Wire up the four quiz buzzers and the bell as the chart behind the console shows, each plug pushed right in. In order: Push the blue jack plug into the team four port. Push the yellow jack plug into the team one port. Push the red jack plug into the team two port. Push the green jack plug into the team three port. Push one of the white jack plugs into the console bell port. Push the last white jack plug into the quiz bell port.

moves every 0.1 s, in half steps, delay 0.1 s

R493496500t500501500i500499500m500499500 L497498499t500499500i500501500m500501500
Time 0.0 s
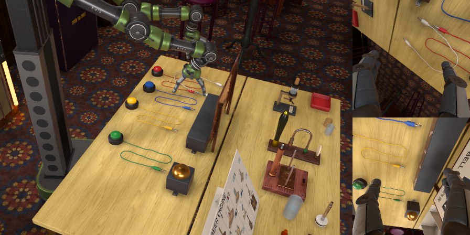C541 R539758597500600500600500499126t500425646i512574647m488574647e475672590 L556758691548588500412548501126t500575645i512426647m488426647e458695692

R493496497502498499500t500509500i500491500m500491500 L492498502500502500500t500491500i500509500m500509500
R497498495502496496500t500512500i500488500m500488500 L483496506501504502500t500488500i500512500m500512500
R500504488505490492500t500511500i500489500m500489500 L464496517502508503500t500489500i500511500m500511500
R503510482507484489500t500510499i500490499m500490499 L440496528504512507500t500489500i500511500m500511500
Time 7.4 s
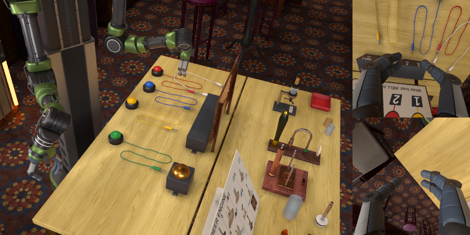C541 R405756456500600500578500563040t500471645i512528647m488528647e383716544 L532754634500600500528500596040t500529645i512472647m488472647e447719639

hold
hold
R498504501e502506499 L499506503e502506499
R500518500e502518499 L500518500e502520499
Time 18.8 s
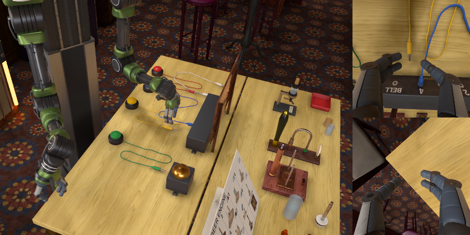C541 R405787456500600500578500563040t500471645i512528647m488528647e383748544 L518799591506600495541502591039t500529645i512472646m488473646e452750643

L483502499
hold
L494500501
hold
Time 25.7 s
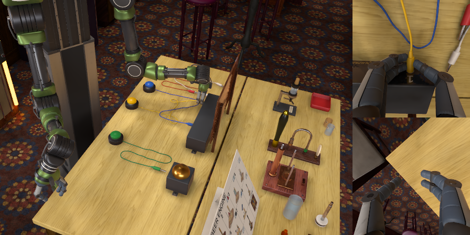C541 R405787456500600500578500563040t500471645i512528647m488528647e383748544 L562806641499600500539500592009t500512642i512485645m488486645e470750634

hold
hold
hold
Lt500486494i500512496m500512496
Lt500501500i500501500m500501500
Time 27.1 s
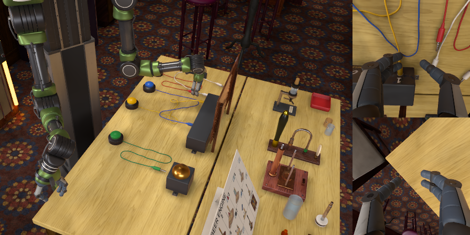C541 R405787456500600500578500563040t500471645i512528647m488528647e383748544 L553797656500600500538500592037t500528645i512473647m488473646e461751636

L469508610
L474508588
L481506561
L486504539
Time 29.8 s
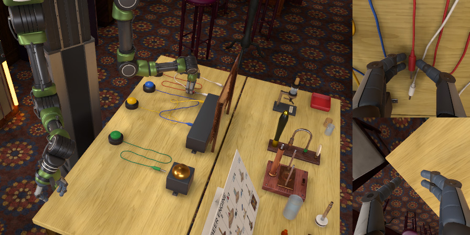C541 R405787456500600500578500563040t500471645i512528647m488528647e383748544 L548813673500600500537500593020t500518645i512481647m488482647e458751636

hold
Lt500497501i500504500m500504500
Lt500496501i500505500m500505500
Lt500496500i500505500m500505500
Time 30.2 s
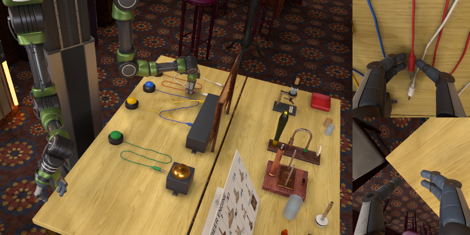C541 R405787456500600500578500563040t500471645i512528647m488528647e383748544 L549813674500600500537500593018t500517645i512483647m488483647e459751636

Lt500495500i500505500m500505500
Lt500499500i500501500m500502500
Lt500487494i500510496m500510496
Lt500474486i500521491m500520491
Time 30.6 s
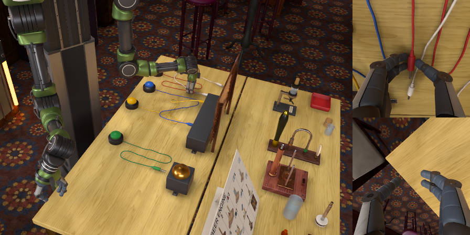C541 R405787456500600500578500563040t500471645i512528647m488528647e383748544 L549813674501600500537499593013t500515646i512485647m488486647e459751636

Lt500466479i500528486m500528486
Lm500527486
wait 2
L498494501
L497482499
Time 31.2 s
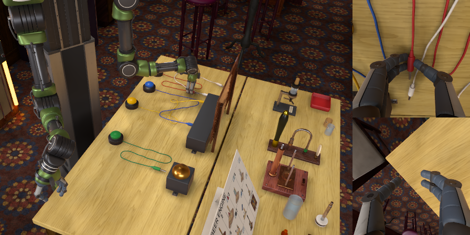C541 R405787456500600500578500563040t500471645i512528647m488528647e383748544 L549814673500600500537500593009t500512644i512486646m488487646e459751636

L496460490
L494436478
L491418454
L486410431
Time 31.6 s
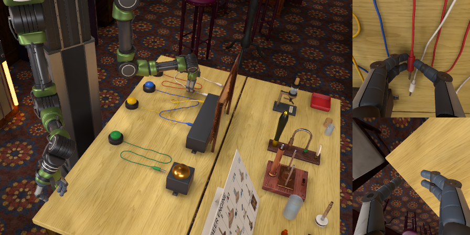C541 R405787456500600500578500563040t500471645i512528647m488528647e383748544 L548809672500600500537500593009t500512644i512486646m488487646e458751636

L481412408500502500500
L478426391500504500500
L476458381
L476496376498504501500
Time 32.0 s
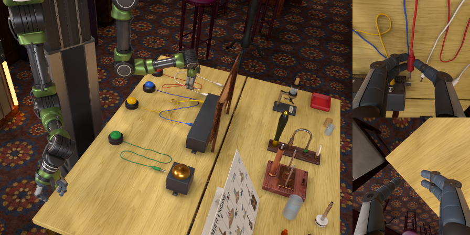C541 R405787456500600500578500563040t500471645i512528647m488528647e383748544 L546795659501600501538499592009t500512644i512486646m488487646e454751635

L475534379498504501500
L480558388498504501500
L492564402498504501500
L504558418
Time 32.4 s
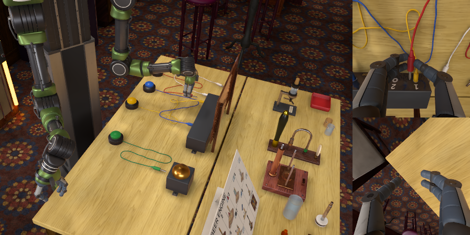C541 R405787456500600500578500563040t500471645i512528647m488528647e383748544 L543797640500600501540499592009t500512644i512487646m488487646e450751637

L512540443
L516522465
L513508483
L509502492
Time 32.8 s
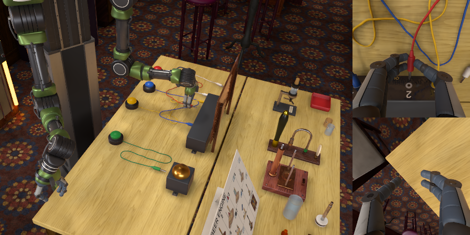C541 R405787456500600500578500563040t500471645i512528647m488528647e383748544 L544805629500600500541500591009t500512644i512487646m488487646e454751637

hold
L502500499
hold
hold
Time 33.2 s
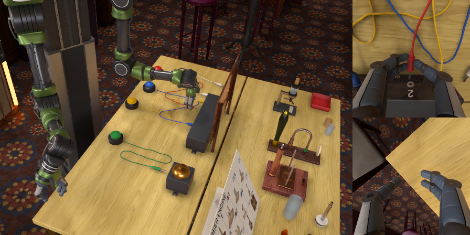C541 R405787456500600500578500563040t500471645i512528647m488528647e383748544 L545806628500600500541500591009t500512644i512487646m488487646e455751637

hold
L504498500500494500500
L510498496500488500500
L516498495500488500500
L521498492
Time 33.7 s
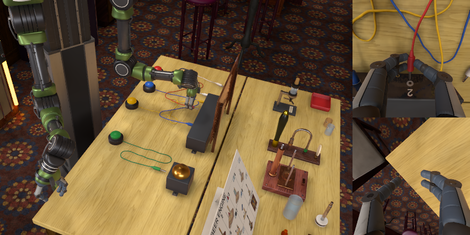C541 R405787456500600500578500563040t500471645i512528647m488528647e383748544 L546805628500600500538500592009t500512644i512487646m488487646e456751636

L524500493501496502500
L524498493
L524500493500498500500
L527498490
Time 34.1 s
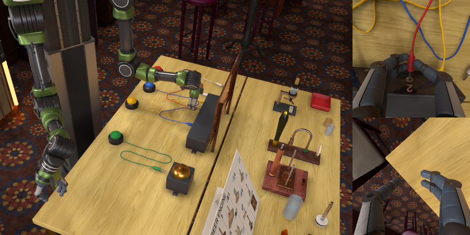C541 R405787456500600500578500563040t500471645i512528647m488528647e383748544 L550806626499600500536500593009t500512644i512487646m488487646e461751635

L531498490
L535498488
L541498487
L539500488
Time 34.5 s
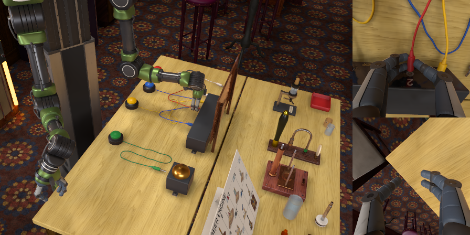C541 R405787456500600500578500563040t500471645i512528647m488528647e383748544 L554806625499600501535500594009t500512644i512486646m488487646e465751634

L539496488
L531500490
L514498496
L506498499
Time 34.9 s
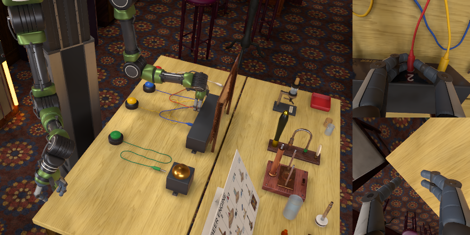C541 R405787456500600500578500563040t500471645i512528647m488528647e383748544 L556806624498600501535500594009t500512644i512486646m488487646e469750632

L501498502
L497498502
L495498503
hold
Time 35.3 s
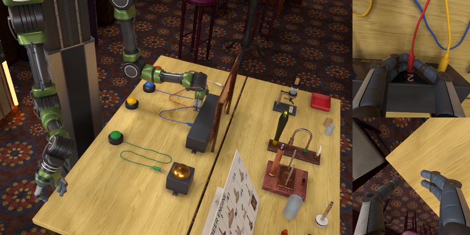C541 R405787456500600500578500563040t500471645i512528647m488528647e383748544 L556806624500600500535500594009t500512644i512486646m488487646e468750633

hold
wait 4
L494498501
hold
hold
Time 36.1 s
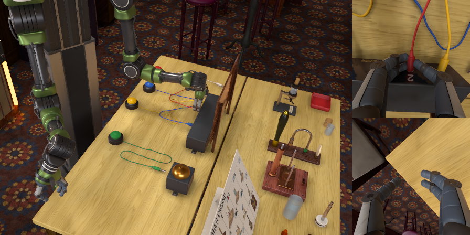C541 R405787456500600500578500563040t500471645i512528647m488528647e383748544 L556806624500600500535500594009t500512644i512486646m488487646e467750633

hold
Lt500483492i500514494m500514494
Lt500501500i500501500m500501500
Lt500501500i500499500m500499500
Lt500502500i500497500m500498500
Lt500503500i500496500m500496500
hold
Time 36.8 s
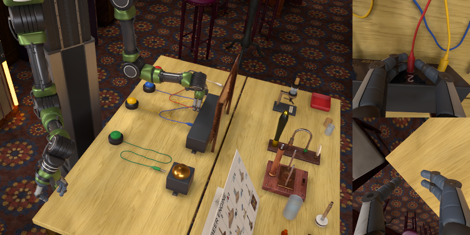C541 R405787456500600500578500563040t500471645i512528647m488528647e383748544 L555805624500600500535500594015t500516644i512483647m488484647e467750633

Li500498500
Lt500501500i500499500m500498500
L498494501t500509501i500492500m500492500
L493486504t500511501i500491500m500490500
L481470500i500492500
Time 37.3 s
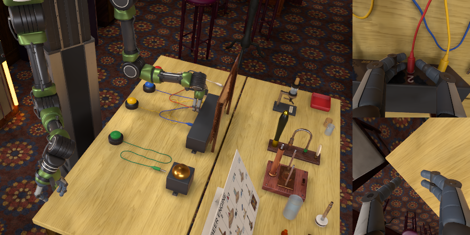C541 R405787456500600500578500563040t500471645i512528647m488528647e383748544 L555805624500600500535500594022t500519645i512480647m488480647e467751633

L468454494
L453448470t500502500
L441454438
L435468406497502499500t500501500
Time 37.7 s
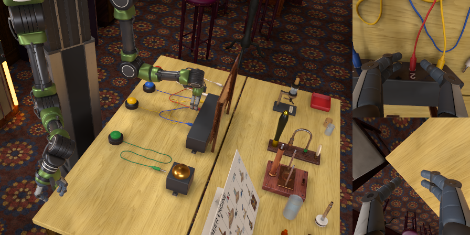C541 R405787456500600500578500563040t500471645i512528647m488528647e383748544 L552800623500600500535500594039t500528645i512473647m488472647e464751634

L434484385494504499500
L435496375493504500500
L437502370490504499500
L438504369490506499500
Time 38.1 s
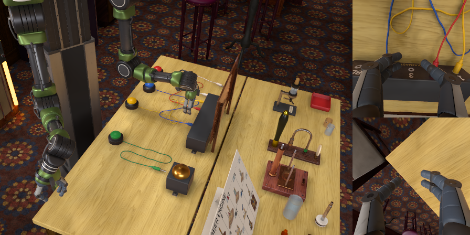C541 R405787456500600500578500563040t500471645i512528647m488528647e383748544 L542796607501600499537501593040t500529645i512472647m488472647e461751634

L438504369490506499500
L438504369489508497500
L436504368485508495500
L436504368484510493500
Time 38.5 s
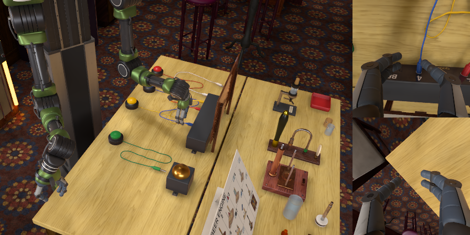C541 R405787456500600500578500563040t500471645i512528647m488528647e383748544 L531797583503600494540505592040t500529645i512472647m488472647e462751632

L438504369484510493500
L438504369485510495500
L438504369483510496500
L438504369485508498500
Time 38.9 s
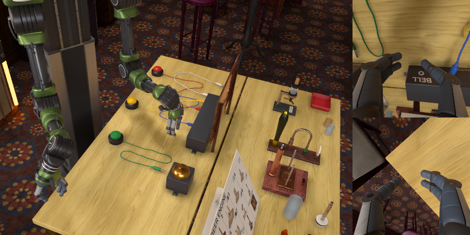C541 R405787456500600500578500563040t500471645i512528647m488528647e383748544 L522797565506599487544509589040t500529645i512472647m488472647e464750628

L438504369487506498500
L437502370490506499500
L438502372491504501500
L443502380
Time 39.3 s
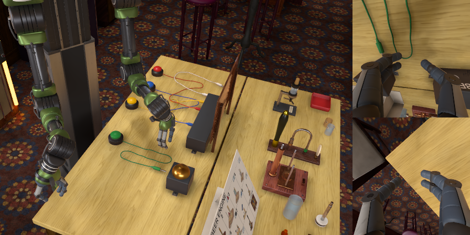C541 R405787456500600500578500563040t500471645i512528647m488528647e383748544 L512798541507598479548515586040t500529645i512472647m488472647e466748615

L449502393
L459500415
L472500442
L484498466
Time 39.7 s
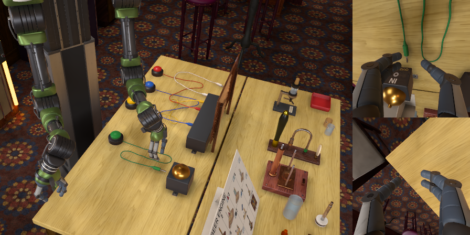C541 R405787456500600500578500563040t500471645i512528647m488528647e383748544 L504799526506597478549517586040t500529645i512472647m488472647e467746606

L491498482
L495498491
hold
hold
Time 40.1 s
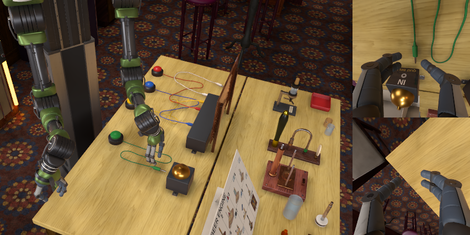C541 R405787456500600500578500563040t500471645i512528647m488528647e383748545 L502799521506597477549517586040t500529645i512472647m488472647e467744602

hold
hold
hold
L502500503
L504500502
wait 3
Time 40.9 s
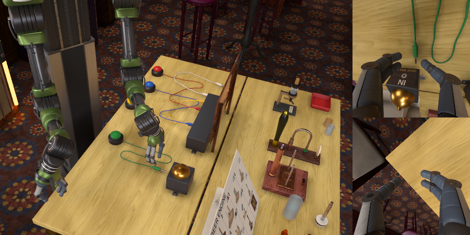C541 R405787456500600500578500563040t500471645i512528647m488528647e383748544 L502799521506597477549517585040t500529645i512472647m488472647e468744602

hold
L499504503503500501500t500495500i500506500m500506500
L499512503506498501500
L501528502511494503500t500495500
L501544502516492507500t500496499i500503499m500503499
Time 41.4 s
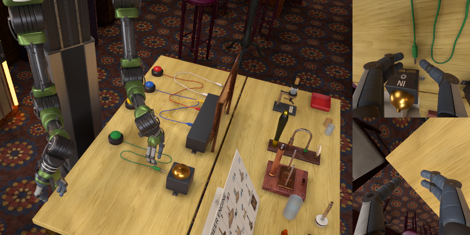C541 R405787456500600500578500563040t500471645i512528647m488528647e383748544 L502800521506598479548516586032t500525645i512477647m488476647e468744601

L503554501521488508500t500489496i500509497m500509497
L503558501527486509500t500499500i500501500m500501500
L502548499526486508500i500499501
L500536500523488507500t500502502i500499501m500499501
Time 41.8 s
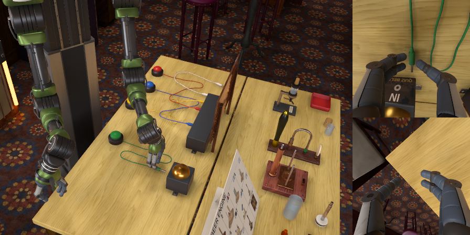C541 R405787456500600500578500563040t500471645i512528647m488528647e383748544 L503809521502600491542507590021t500519644i512482646m488481646e470740594

L499526503515492505500t500497499i500503499m500503499
L499518503t500499500i500501500m500501500
L500512504t500494498i500505499m500505499
Lt500502501i500499501m500499501
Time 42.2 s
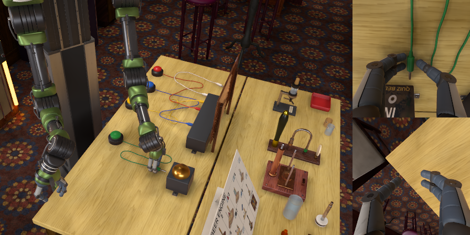C541 R405787456500600500578500563040t500471645i512528647m488528647e383748545 L503813521500600500538500592021t500519644i512482646m488481646e473735585

L499502503t500496499i500504499m500504499
Lt500499502i500502501m500502501
Lt500498501i500503501m500503501
Lt500498501i500503501m500503501
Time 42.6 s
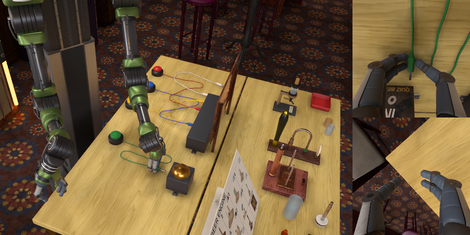C541 R405787456500600500578500563040t500471645i512528647m488528647e383748545 L503813521500600500538500593016t500517645i512484647m488484646e473735585

Lt500496500i500505500m500505500
Lt500495500i500506500m500505500
Lt500499500i500501500m500501500
L499504503500500500500t500487495i500510496m500510496
Lt500475486i500519490m500519490
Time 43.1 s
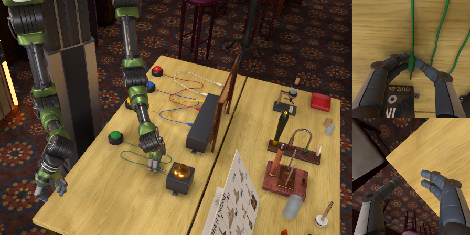C541 R405787456500600500578500563040t500471645i512528647m488528647e383748544 L503813521500600500538500593013t500516646i512486647m488487647e473735585

Lt500467479i500527486m500526486
hold
Lt500470481m500526487
Lt500470482
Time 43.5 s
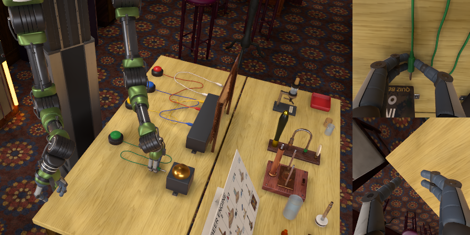C541 R405787456500600500578500563040t500471645i512528647m488528647e383748544 L503814521500600500538500593009t500513644i512487646m488488646e473735585

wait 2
L500494504497502499500
L500486504494502499500
L500474504488506496500
L499460506480510494500
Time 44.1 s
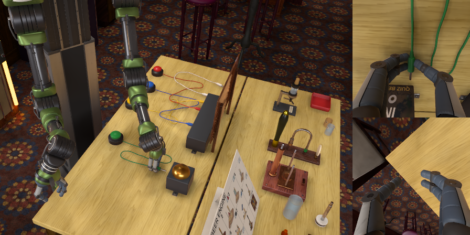C541 R405787456500600500578500563040t500471645i512528647m488528647e383748544 L503813521500600498539502592009t500513644i512487646m488488646e473735586

L500438512471516492500
L504420526467520488500
L517418555473520486500
L531430589482516485500
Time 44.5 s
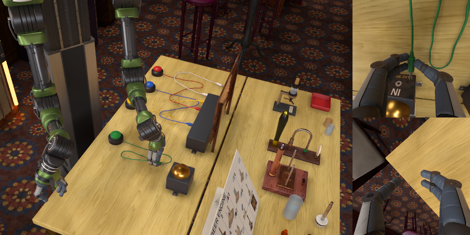C541 R405787456500600500578500563040t500471645i512528647m488528647e383748545 L503803522504598483547513588009t500513644i512487646m488488646e469742597

L542454615493510488500
L547476631502506492500
L551490637509502495500
L552496639512498497500
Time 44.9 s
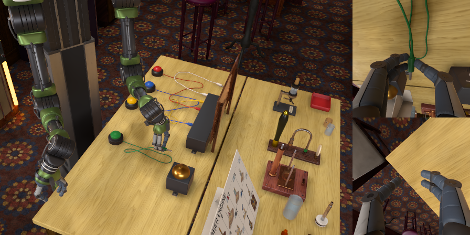C541 R405787456500600500578500563040t500471645i512528647m488528647e383748544 L510796539509597478553514584009t500513644i512487646m488488646e466748615

L551498637516496500500
L551500637517494501500
L551500637518492506500
L553500636519488507500
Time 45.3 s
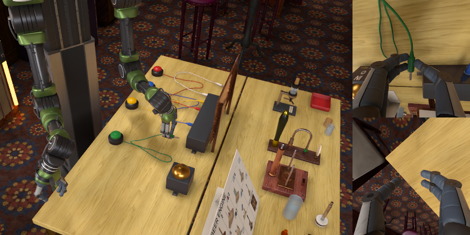C541 R405787456500600500578500563040t500471645i512528647m488528647e383748544 L518796561509599486551507586009t500513644i512487646m488488646e463750627

L553498636518486510500
L553500636517486513500
L554498638515488512500
L552500639511490510500
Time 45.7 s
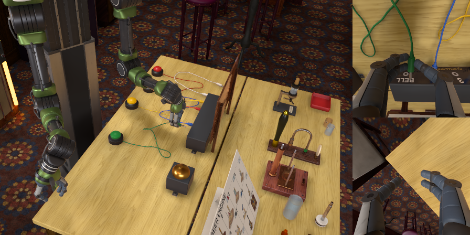C541 R405787456500600500578500563040t500471645i512528647m488528647e383748544 L527796582504600496545502590009t500513644i512487646m488488646e461751633

L551504637
L550510631504496502500
L544530609
L536546581
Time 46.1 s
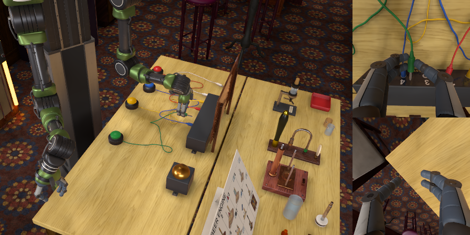C541 R405787456500600500578500563040t500471645i512528647m488528647e383748544 L536797606500600499541501591009t500513644i512487646m488488646e457751637

L523548549
L513538525
L505524509
L502514503
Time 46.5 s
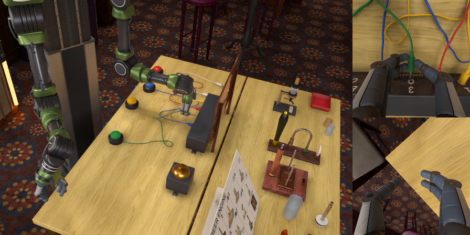C541 R405787456500600500578500563040t500471645i512528647m488528647e383748544 L539804612500600499541501591009t500513644i512487646m488488646e456751637

L501508502
L498504501
hold
L498500501
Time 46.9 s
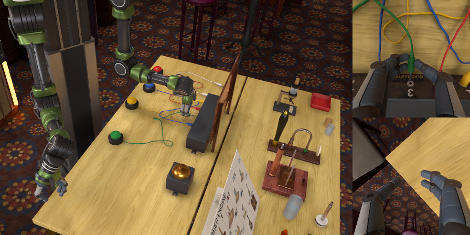C541 R405787456500600500578500563040t500471645i512528647m488528647e383748544 L539805612500600500541500591009t500513644i512487646m488488646e456751637

Lt500471483i500527486m500527486
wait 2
L504498500500498500500
L510498496501494502500
L516498495
L519500493
